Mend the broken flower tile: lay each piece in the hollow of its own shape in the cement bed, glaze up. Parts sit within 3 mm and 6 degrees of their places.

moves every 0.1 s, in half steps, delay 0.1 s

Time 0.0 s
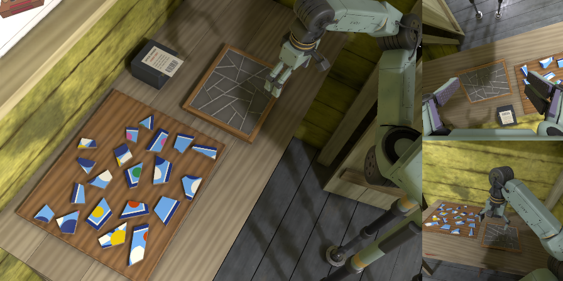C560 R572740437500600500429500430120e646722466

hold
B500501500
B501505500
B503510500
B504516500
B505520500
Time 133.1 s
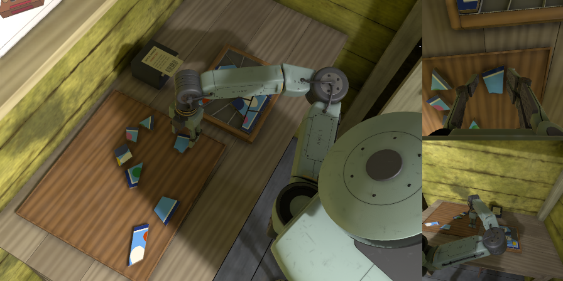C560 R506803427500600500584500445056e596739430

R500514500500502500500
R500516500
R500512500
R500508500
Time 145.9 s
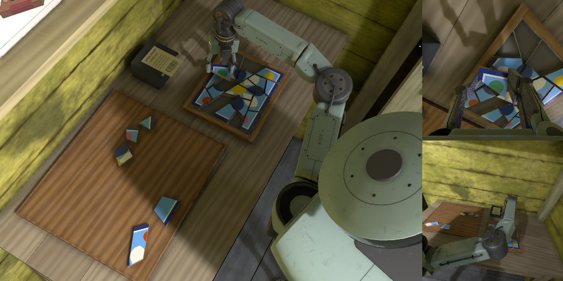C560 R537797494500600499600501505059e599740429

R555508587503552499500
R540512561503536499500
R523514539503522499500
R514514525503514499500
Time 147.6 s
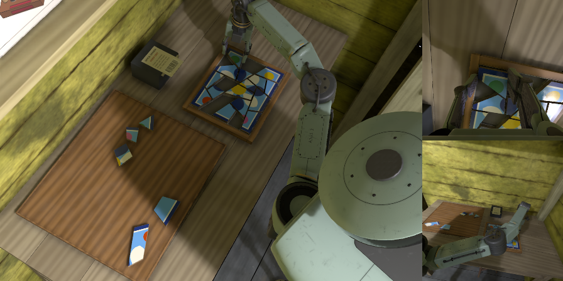C560 R547805510500600500596500472059e593746433

hold
hold
R500500500500500500510
R500500500500500500504
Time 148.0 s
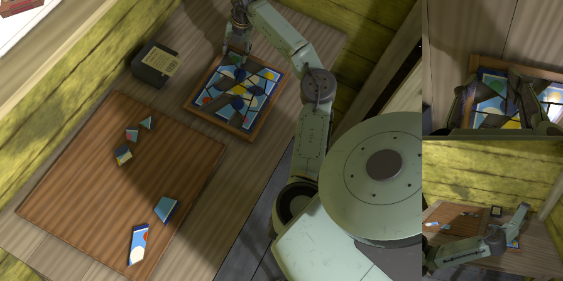C560 R547805511500600500596500472059e593746433

hold
hold
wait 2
R500494500
R500484500
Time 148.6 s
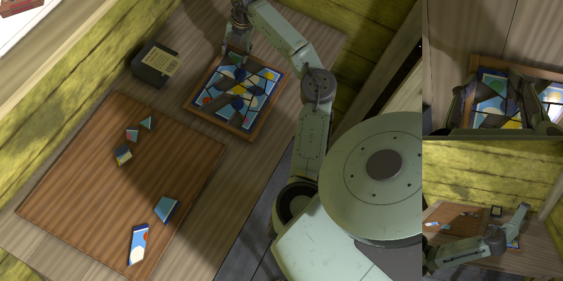C560 R547805511500600500596500472063e593746433

R500470500
R497458497500502500496
R485438483
R467426463500506500500
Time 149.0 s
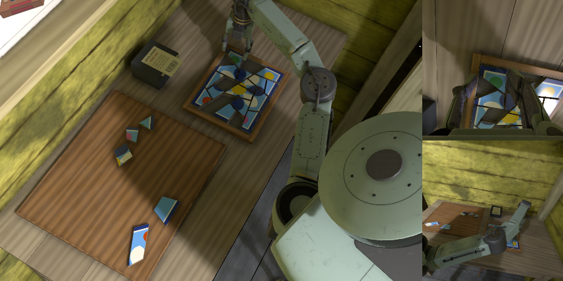C560 R547798510500600500596500471062e592742432

R444432436500510500500
R426450416498512499500
R413468405498514499500e506478490
R412478402500514500500e504492495
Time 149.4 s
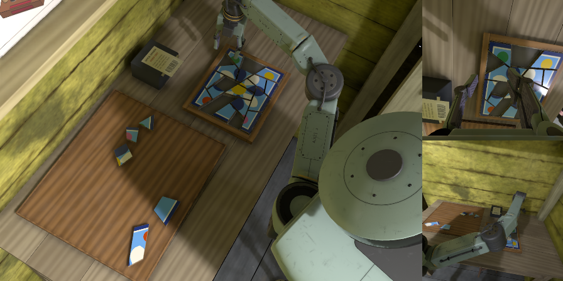C560 R534785495500600500593500464059e594733428

R413486400500514500500e494496500
R408490396498516499500e483502504
R408496398497516501500e474500507
R409500401497514501500e466506510
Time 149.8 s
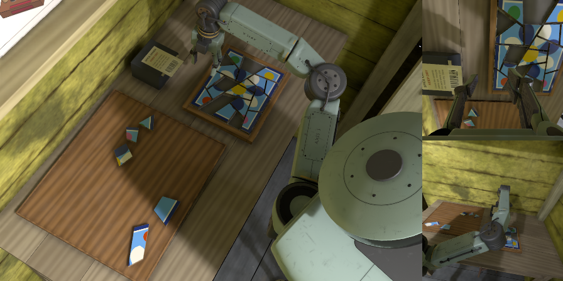C560 R515782474501600501589500454059e591733428

R409500399497514501500e456512512
R410502401499516502500e451504508
R410502401500516500500e443494503
R408502398500514500500e430508508
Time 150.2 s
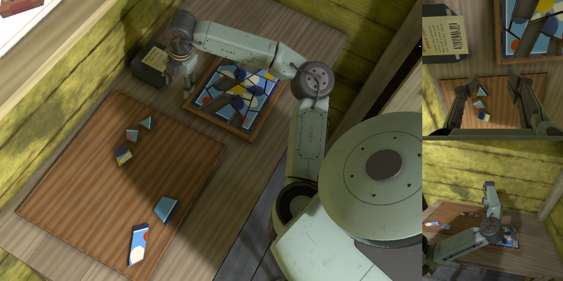C560 R496782452500600501583500444059e580733430

R409506399497514501500e426514507
R411512399497514501500e425506500
R414516403500514500500e419496491
R414524403500514500500e416498488
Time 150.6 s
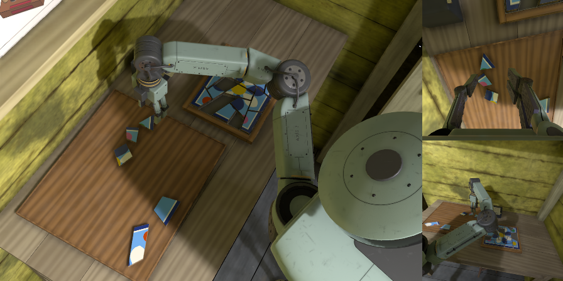C560 R476783430500600500576500436059e563734430

R418542409499514502500
R430556422499512502500
R457560452499508502500
R480556479
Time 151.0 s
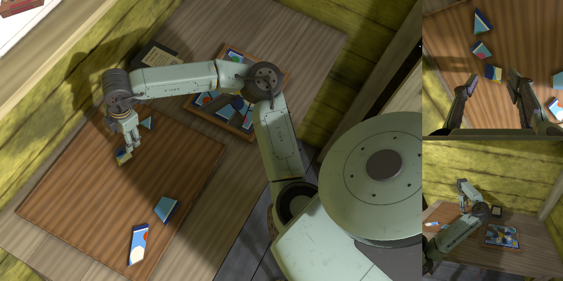C560 R460793412501600500570500429059e548736427

R495546496
R500532500
R502520501
R502512501
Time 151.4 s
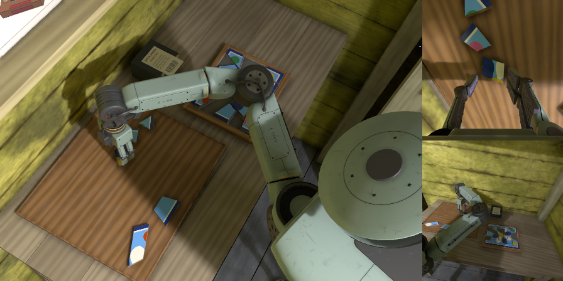C560 R459802410500600500569500428059e548740428

R499508502
hold
R500502500
hold
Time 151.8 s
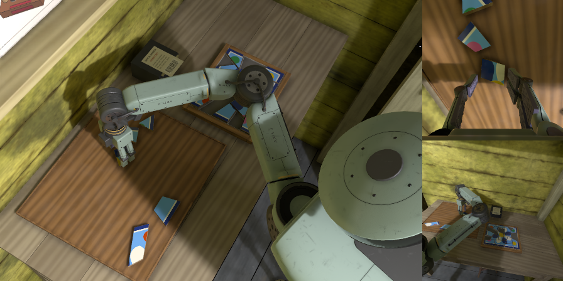C560 R459803411500600500569500428059e548740429

hold
hold
R500508500
R498514499
R498516499
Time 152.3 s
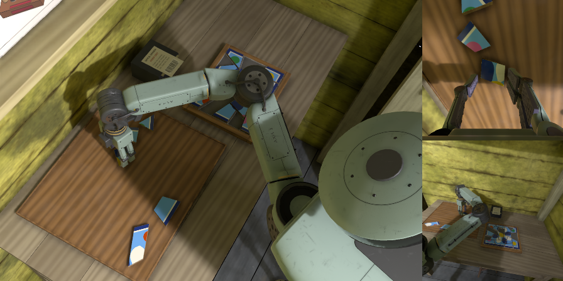C560 R459805411500600500569500428059e547741429

R500510500
R502508501
hold
R500504500
